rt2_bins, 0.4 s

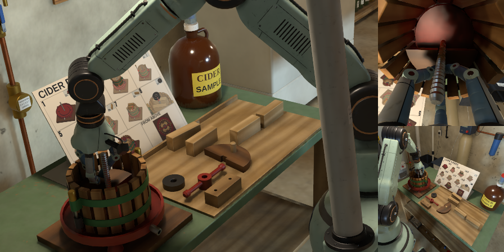R 472 300 148, 16 -7 -99, 48 88 2, 10, tips 0 -11 145, 12 6 146, -13 7 145. Base. Camera -475 1050 865, 58 -67 -46, -78 -62 -8

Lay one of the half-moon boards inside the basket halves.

0 125 129 114 125 111 128 255 128 128 128 128 128 128 128 128 128 128 128 128
